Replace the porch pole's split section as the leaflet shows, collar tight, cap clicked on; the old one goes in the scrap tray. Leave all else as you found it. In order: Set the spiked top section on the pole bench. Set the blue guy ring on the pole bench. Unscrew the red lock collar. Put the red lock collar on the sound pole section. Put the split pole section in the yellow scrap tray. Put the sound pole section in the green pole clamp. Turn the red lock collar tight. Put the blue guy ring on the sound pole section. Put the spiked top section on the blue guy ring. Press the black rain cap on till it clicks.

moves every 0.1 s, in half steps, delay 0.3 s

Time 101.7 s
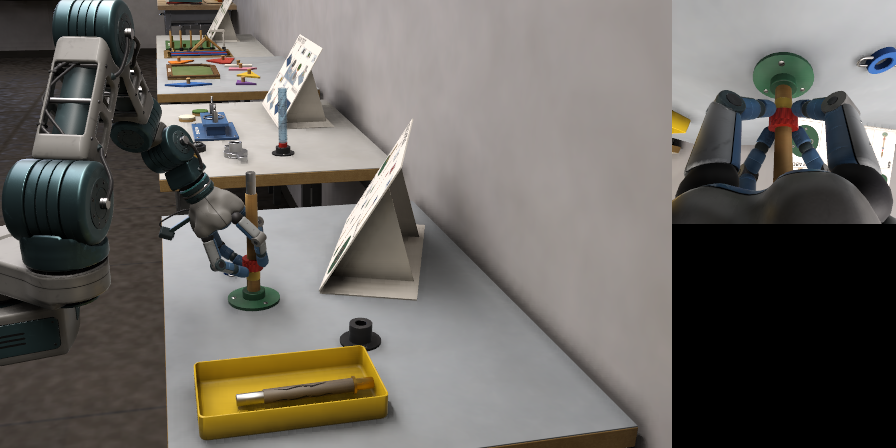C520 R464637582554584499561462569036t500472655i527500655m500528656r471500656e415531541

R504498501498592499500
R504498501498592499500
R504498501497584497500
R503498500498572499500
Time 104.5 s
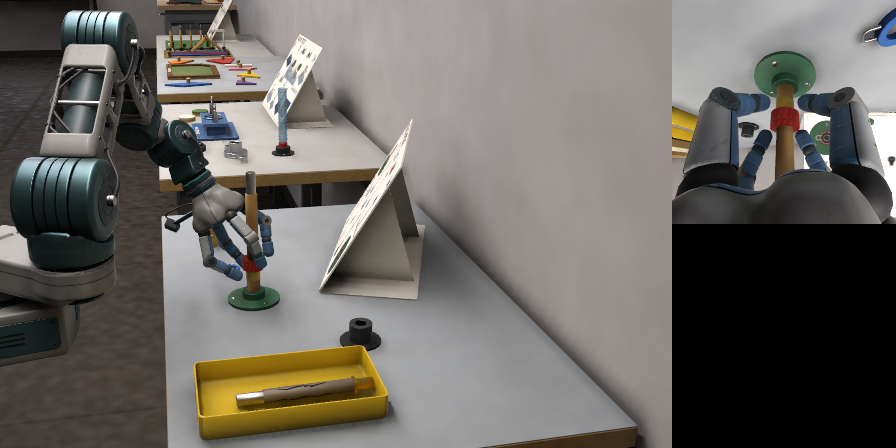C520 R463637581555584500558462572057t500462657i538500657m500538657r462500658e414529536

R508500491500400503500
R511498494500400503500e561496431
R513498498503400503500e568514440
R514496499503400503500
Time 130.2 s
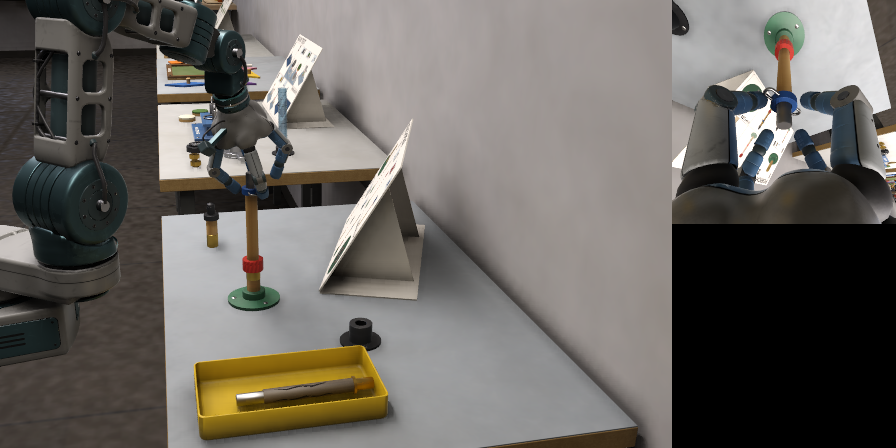C520 R467598586519592534470472591061t500458657i542500657m500537656r463500656e419513506

hold
R500480500t500498500i502500500m500503500r497500500
R499460502
R496444505
R494440510t500504500i495500500m500496500r504500500
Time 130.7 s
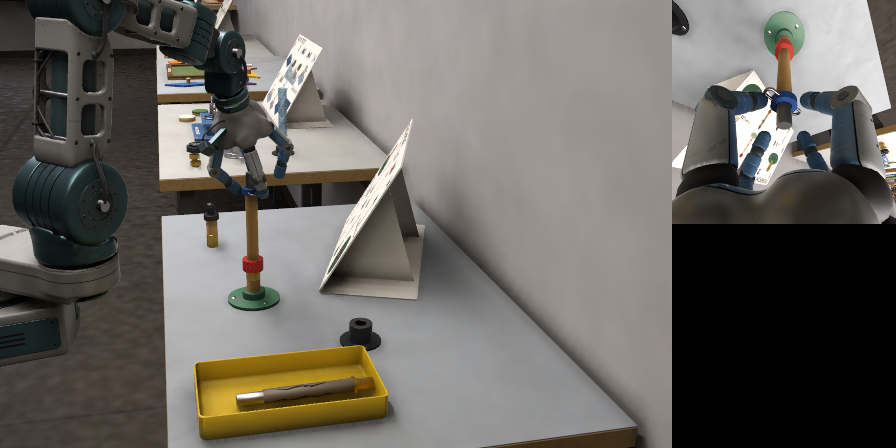C520 R467598586519592534470473592064t500458657i542500657m500541657r459500657e418513505

R486454528500498500500i495500500
R475476547501498498500t500504500i495500500
R462496568501498498500t500501500
R453508581501496498500t500504499i493500498m500493498r506500498
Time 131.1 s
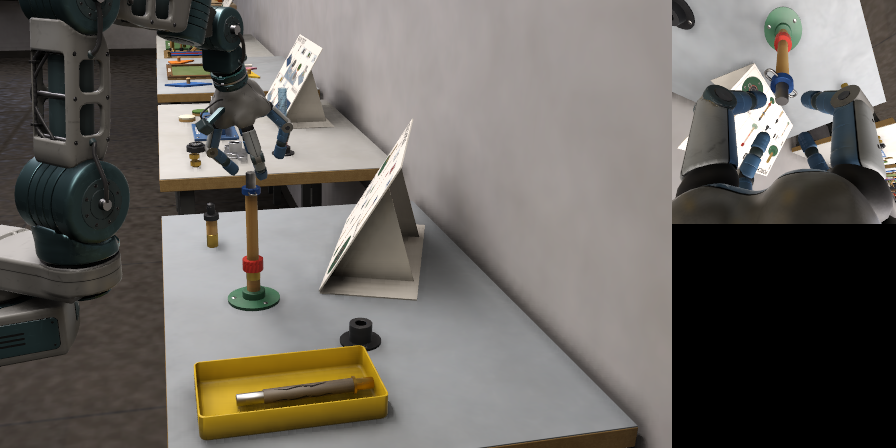C520 R466586587519592534470472591064t500459657i541500657m500541657r459500657e417513505

R448514590503496497500t500501500i498500500m500498500r501500500
R448514593504496498500t500503500i494500499m500494499r506500499e507510562
R445514593504496498500t500500501i500500501m500500501r500500501e504516568
R448516590504496498500i503500501m500502501r498500501
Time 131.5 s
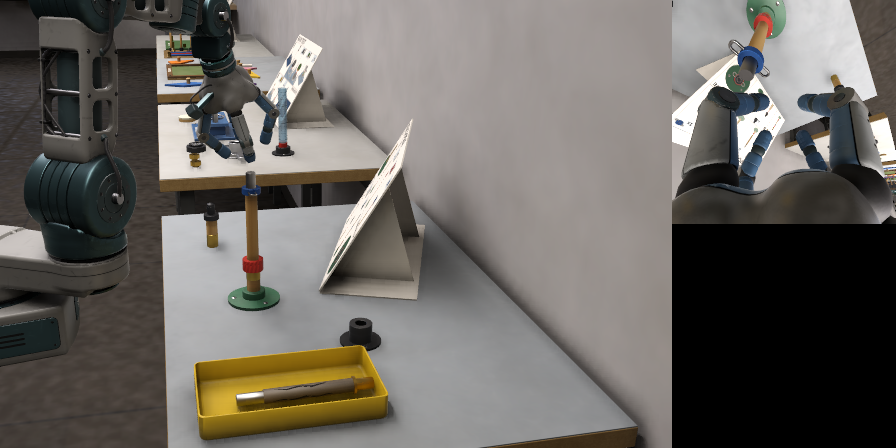C520 R458585602519592535468472590055t500463657i535500657m500536656r464500656e419513515

R448524590501496498500
R450536587501496498500
R456552578500496500500
R462568568499496502500
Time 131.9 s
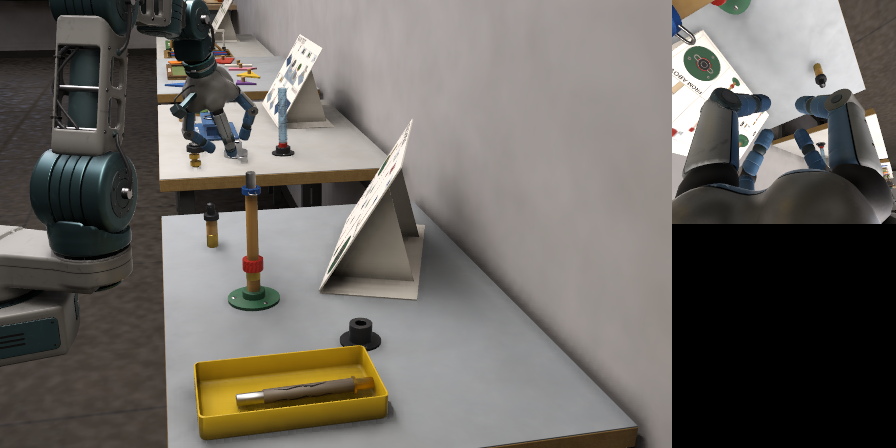C520 R446589622519591538465470589054t500463657i535500657m500536657r464500657e419516531

R468582557496496502500
R473590549495496503500
R480590538495496503500
R485584529
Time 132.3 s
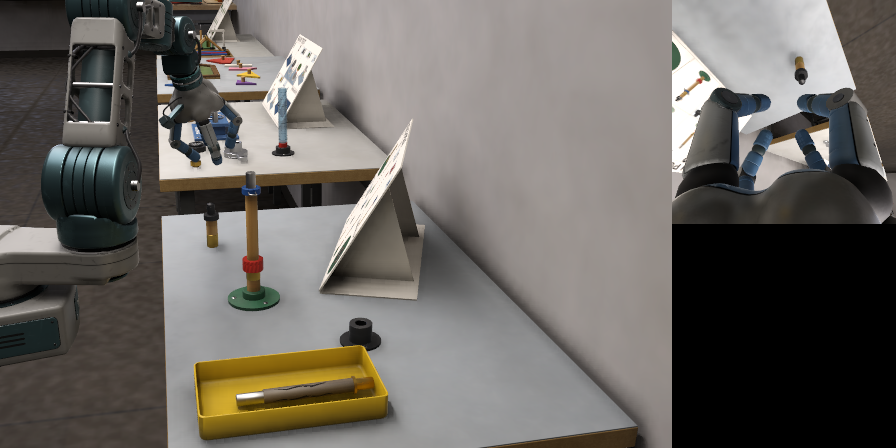C520 R437601638518591537463472588055t500463657i537500657m500537657r463500657e418522548

R492564515499498502500
R496544505
R500522500
R501510498
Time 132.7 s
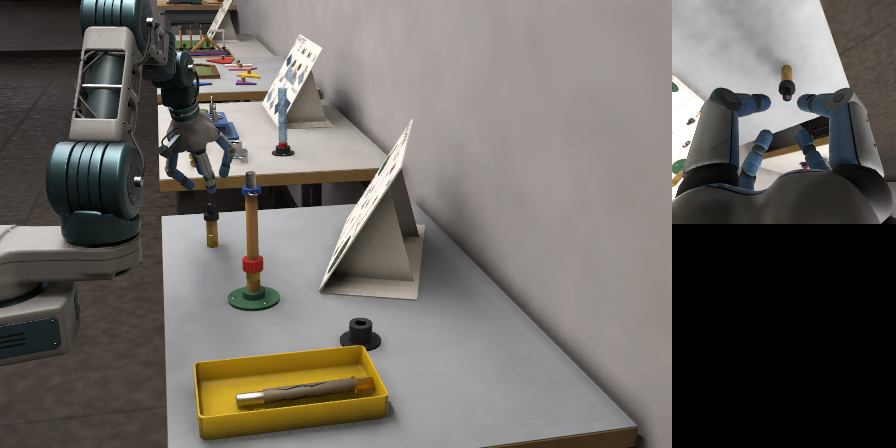C520 R433619646515593534461474589055t500463657i537500658m500537657r463500657e417528560

hold
hold
hold
R502518504499500502500i499500500
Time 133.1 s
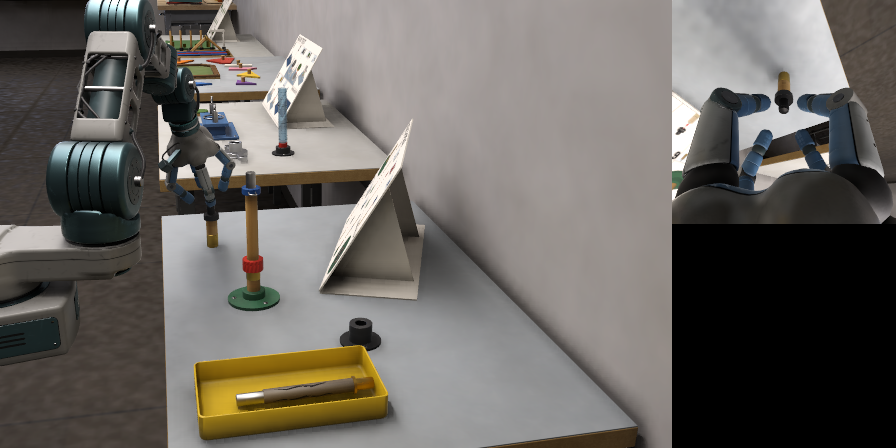C520 R433624646515593533461474588055t500463657i537500658m500537657r463500657e417529561

R503538508495500503500t500504499i494500499m500495499r505500499e506524524
R506560511490502505500t500503500i498500500m500498500r503500500e508536539
R507570514488500505500t500503499i495500499m500495499r505500499e510542546
R507568514489500504500t500502500i499500500m500498500r502500500
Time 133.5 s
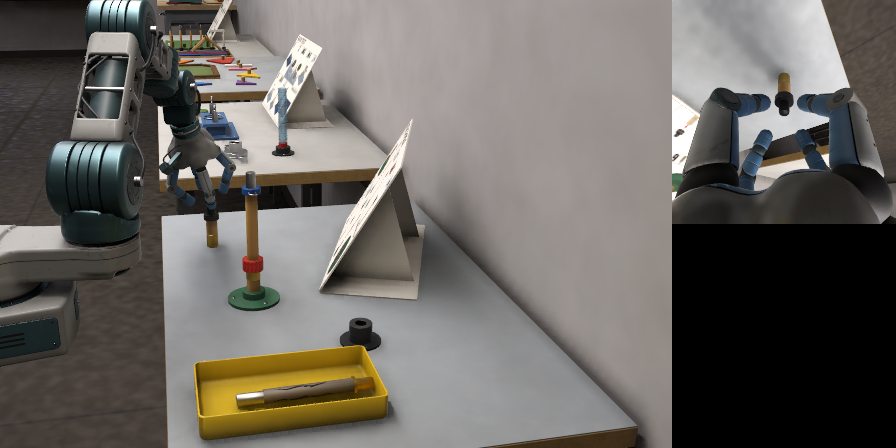C520 R433628647514594532461476589053t500464657i535500657m500536657r463500657e418532563

R505560510492500503500t500502499i495500499m500496499r504500499
R502546504t500501501i500500501m500500501r501500501
R502532501t500502500i496500499m500496499r503500499
R500516500t500503501i497500501m500497501r502500501
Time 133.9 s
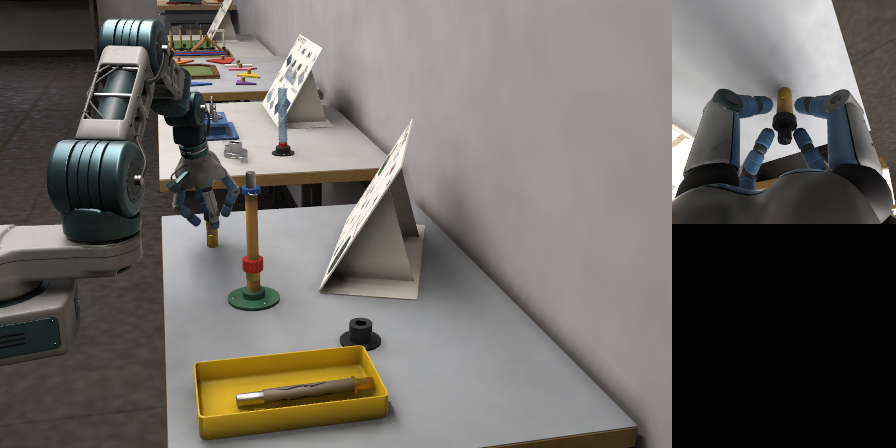C520 R434642649511596524462482591046t500467657i532500657m500532657r468500657e420540573

R500506500t500511501i489500501m500489501r510500501
Rt500511501i490500501m500490501r510500501
Rt500513500i488500500m500488500r512500500
Rt500507500i494500500m500489500r512500500
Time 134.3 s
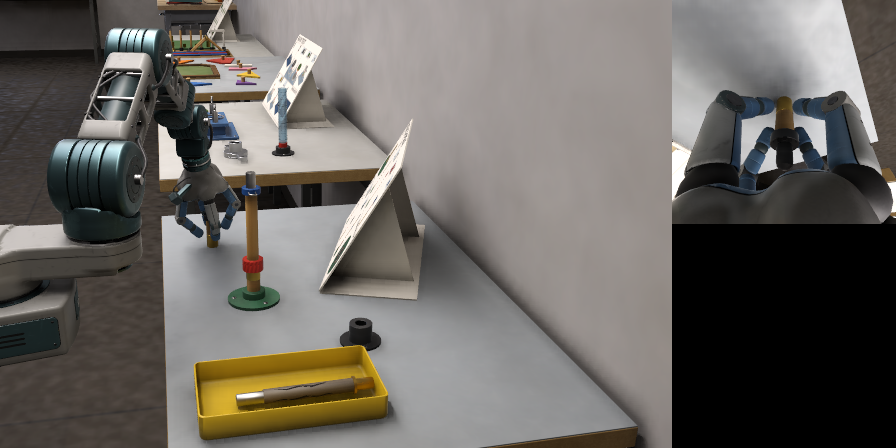C520 R434646649511597524462482591037t500472658i527500658m500528657r472500657e420542575

Rt500503498i496500498m500496498r503500498
Rt500506496i490500495m500491495r508500495
R500492500t500510494i485500492m500485491r513500492
R500472500t500508496i488500494m500488493r511500494
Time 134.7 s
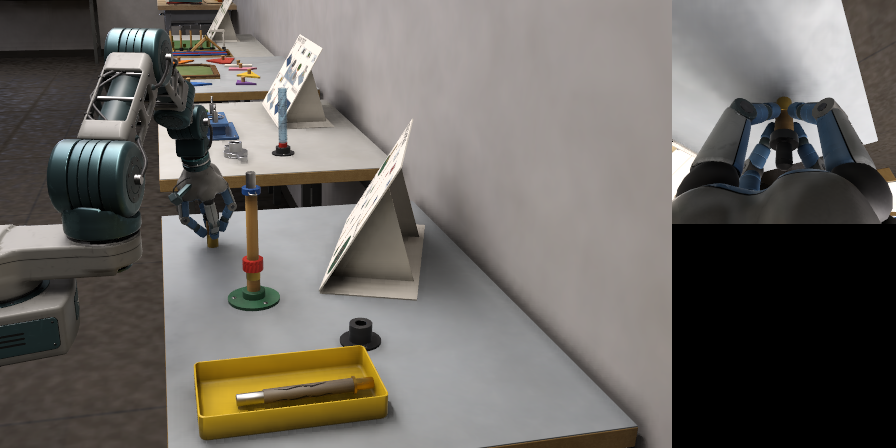C520 R434646649511596524462481591022t500480659i520500659m500521660r479500659e420542575

R500444500
R500420500r510500495
R500404500t500508496i487500493m500487494r511500495
R500394500t500509496i486500493m500486493r513500494
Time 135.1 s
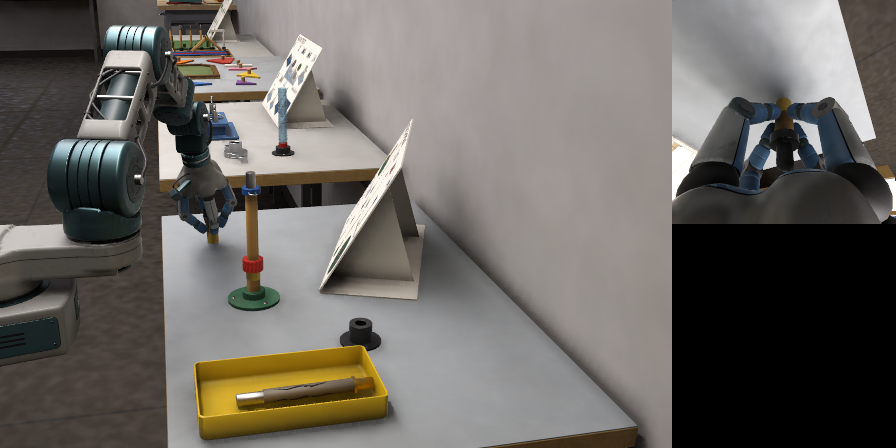C520 R434640649511596524462482591020t500481658i519500658m500520657r480500657e420540573

R500392500t500510495i484500492m500484492r514500493
R499390502
R502392501
R503392497
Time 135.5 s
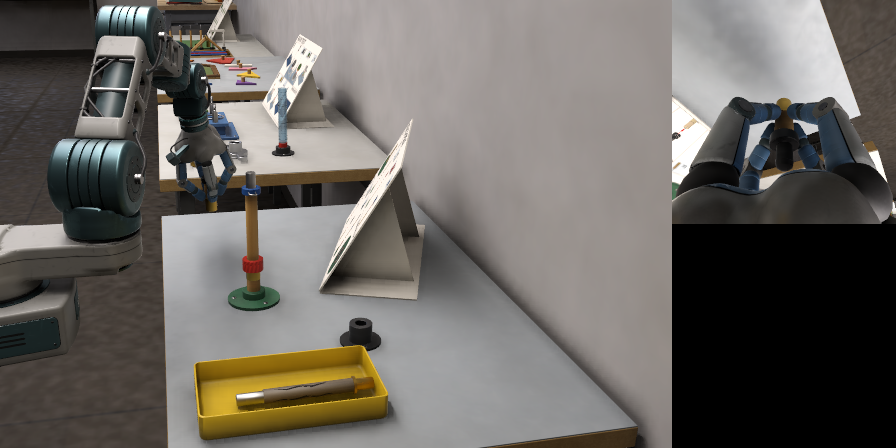C520 R434619649511596524462481591020t500481657i519500658m500520657r480500657e419531566

R505392488499504502500
R510394477499506502500e499480477
R519404461497508500500e499482467
R526416443498512499500
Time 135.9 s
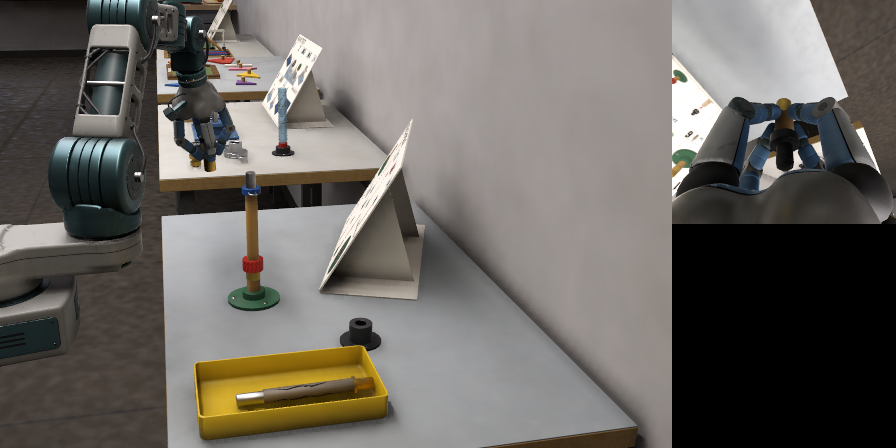C520 R435596648510597524463481591020t500481657i519500658m500520657r480500657e418525562

R531432429499516502500
R535450414499518502500
R542468407497520500500
R542482404497522500500
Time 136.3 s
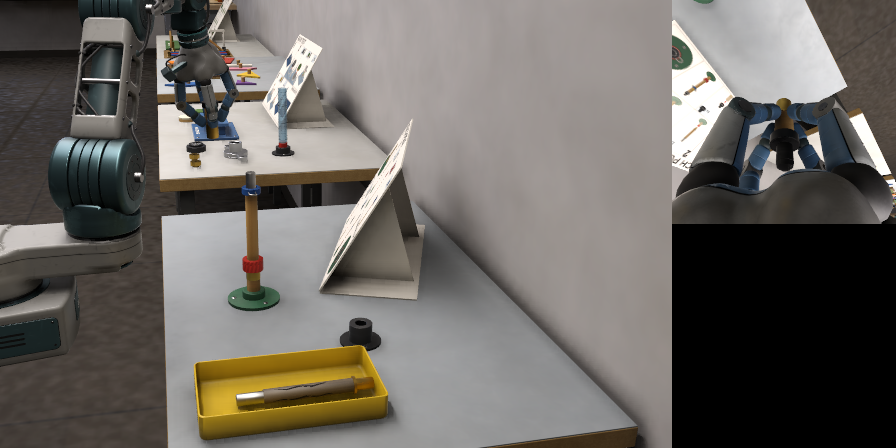C520 R440578637512597523471482594020t500481657i519500658m500520657r480500657e418520552

R542492401497522500500
R543498399497522500500
R544500401499522502500
R543500402499522502500
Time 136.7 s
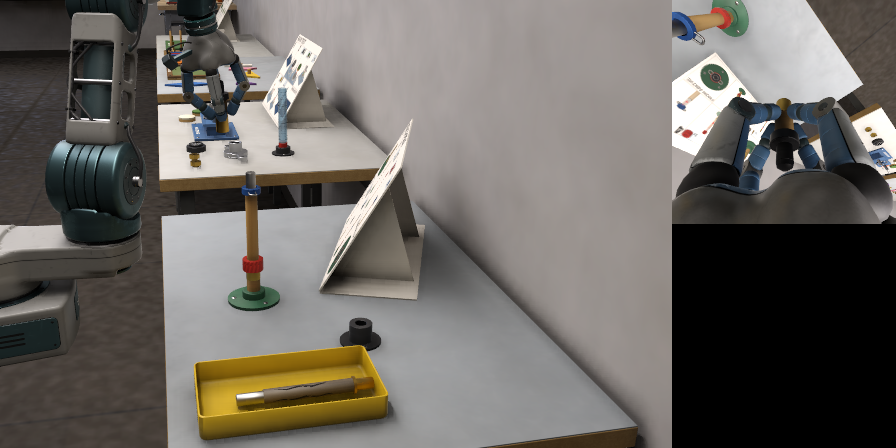C520 R448574617515597520486482597020t500481657i519500658m500520657r480500657e419515535

R542500401497520500500
R541500405497520500500
R536504420499518502500
R527512439499514502500
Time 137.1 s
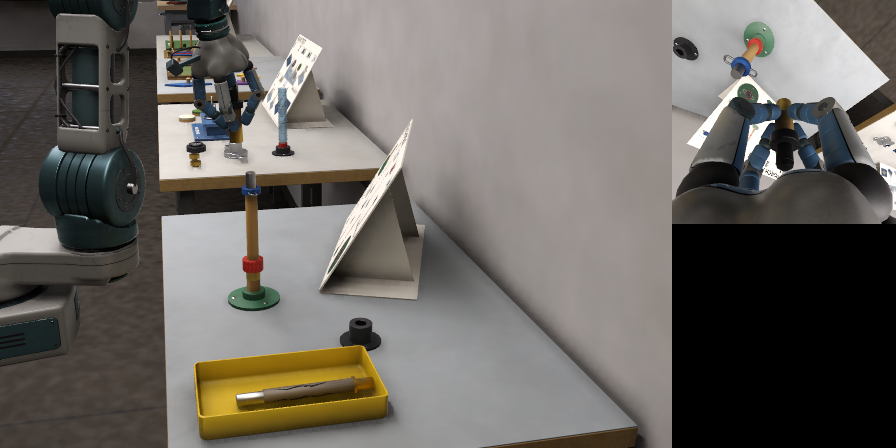C520 R458574595517597517501483598020t500481657i519500658m500520657r480500657e419513519

R517522459498508499500
R509528481498504499500
R502524494
R500514500
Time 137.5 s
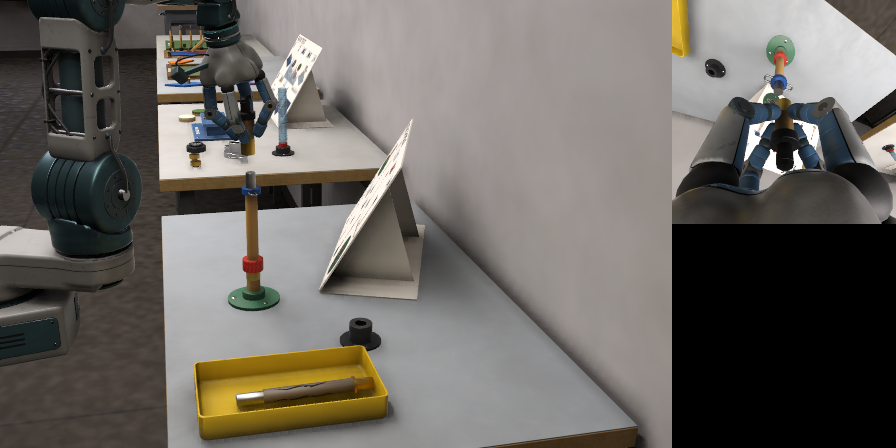C520 R464576582519597515511483598020t500481657i519500658m500520657r480500657e417513510

R500504500i484501491m501484492r514501493
hold
hold
hold
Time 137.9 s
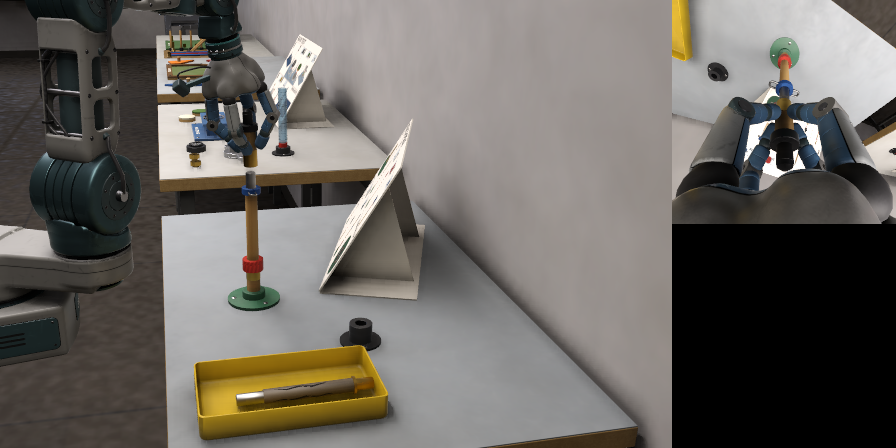C520 R464580581519597514512484598020t500481657i519500658m500520657r480500657e417513509

R500504503
R502508504
R500510503
R500510500
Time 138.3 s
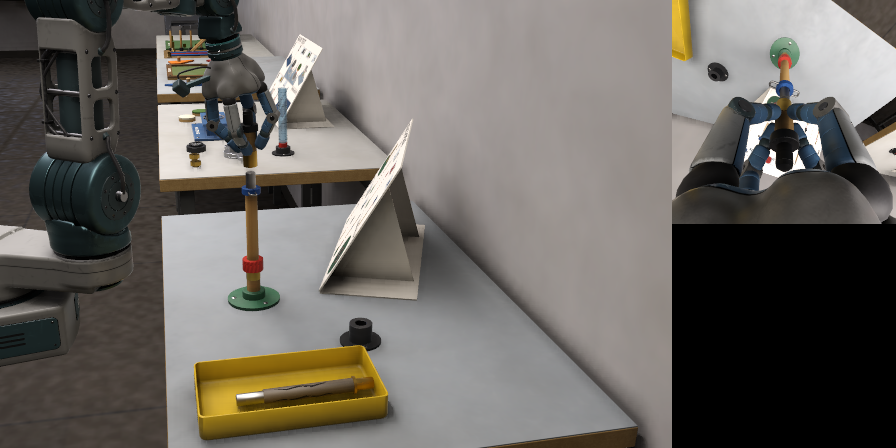C520 R464580581519597514512484598020t500481657i519500657m500520657r480500657e417513509

R500510500
R500512500
R500520500
R498528499
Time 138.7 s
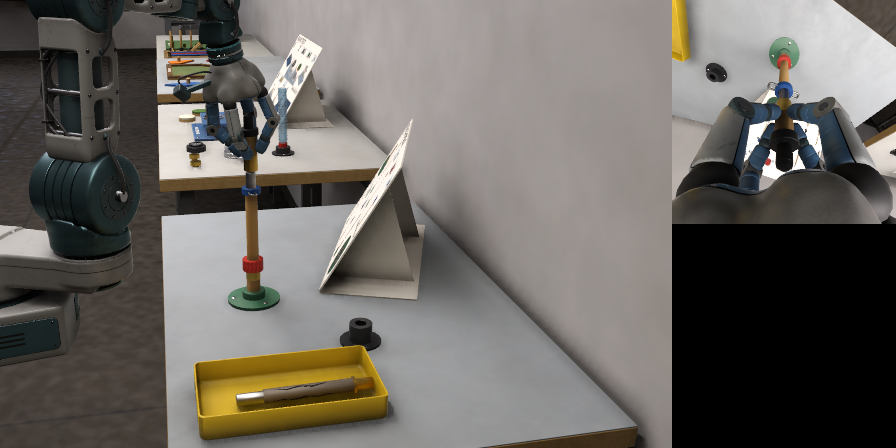C520 R464582581519597514512484598020t500481657i519500657m500520657r480500657e417513510

R500532500
R500528500
R500518500
hold
